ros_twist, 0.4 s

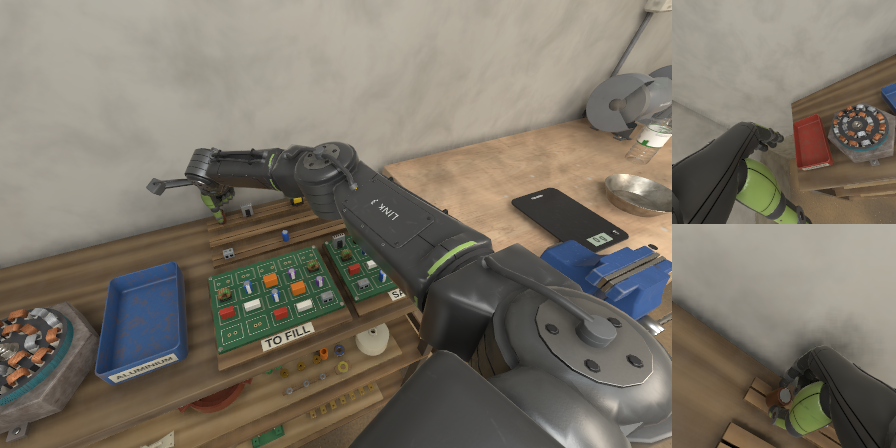R 726 -211 28, 0 0 -100, 95 -31 0, 13, tips 15 27 124, 16 67 125, 6 43 74, -10 40 66, -21 39 59. L 462 372 329, 0 0 -100, -100 0 0, 96, tips 15 12 123, 21 -106 124, 4 -106 125, -13 -107 122, -28 -104 102. Base. Head -42 43. Camera 86 -53 543, 54 -48 -69, -66 -75 0

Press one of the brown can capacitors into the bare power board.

right_twist: {linear: {x: -0.001, y: 0.000, z: 0.016}, angular: {x: 0.00, y: 0.00, z: 0.01}}
right_gripper: {position: 0.008}
right_thumb: {thumb_x: 0.000, thumb_y: 0.002, thumb_z: 0.000}
right_index: {index_x: 0.001, index_y: -0.011, index_z: 0.000}
right_middle: {middle_x: 0.000, middle_y: 0.000, middle_z: 0.000}
right_ring: {ring_x: 0.000, ring_y: 0.000, ring_z: 0.000}
right_little: {little_x: 0.000, little_y: 0.000, little_z: 0.000}
left_twist: {linear: {x: 0.000, y: 0.000, z: 0.000}, angular: {x: 0.00, y: 0.00, z: 0.00}}
left_gripper: {position: 0.096}
left_thumb: {thumb_x: 0.000, thumb_y: 0.000, thumb_z: 0.000}
left_index: {index_x: 0.000, index_y: 0.000, index_z: 0.000}
left_middle: {middle_x: 0.000, middle_y: 0.000, middle_z: 0.000}
left_ring: {ring_x: 0.000, ring_y: 0.000, ring_z: 0.000}
left_little: {little_x: 0.000, little_y: 0.000, little_z: 0.000}
cmd_vel: {linear: {x: 0.000, y: 0.000}, angular: {z: 0.000}}
head: {pan: 0.00, tilt: 0.00}
